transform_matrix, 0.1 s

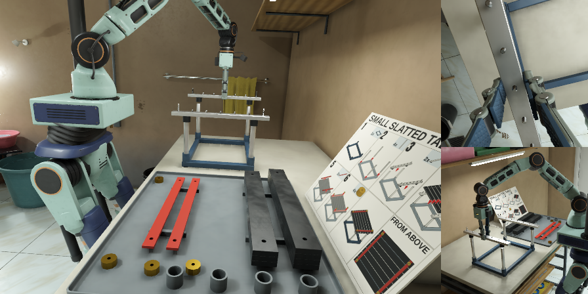R 449 401 243, 0 0 -100, -1 -100 0, 27. Base. Camera 474 -890 362, -2 96 -28, 100 4 5
matrix: 1.000 -0.013 0.002 0.449 -0.013 -1.000 0.002 0.401 0.002 -0.002 -1.000 0.243; gripper: 0.027
base: 0.000 0.000 0.000

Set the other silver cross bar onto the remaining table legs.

matrix: 1.000 -0.012 0.002 0.449 -0.012 -1.000 0.004 0.400 0.002 -0.004 -1.000 0.243; gripper: 0.016
